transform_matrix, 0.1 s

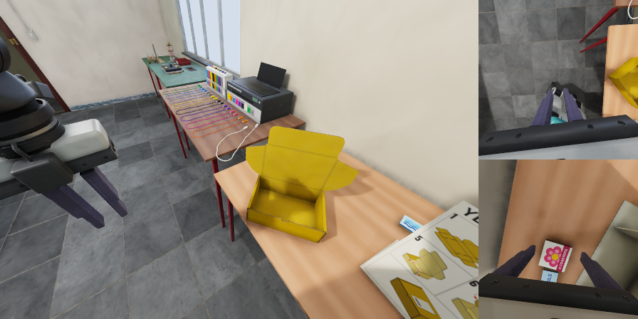R 271 -735 87, 0 -1 -100, -69 73 -1, 117. L 295 249 302, 0 0 -100, 63 -77 0, 26. Base. Camera 153 3 575, 74 3 -67, 4 -100 0
right matrix: -0.728 -0.685 0.002 0.271 -0.685 0.728 -0.006 -0.735 0.003 -0.005 -1.000 0.087; gripper: 0.117
left matrix: 0.775 0.632 -0.001 0.295 0.632 -0.775 0.000 0.249 -0.001 -0.001 -1.000 0.302; gripper: 0.026
base: 0.000 0.000 0.000

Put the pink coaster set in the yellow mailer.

right matrix: -0.796 -0.606 0.001 0.294 -0.606 0.796 0.002 -0.720 -0.002 0.002 -1.000 0.093
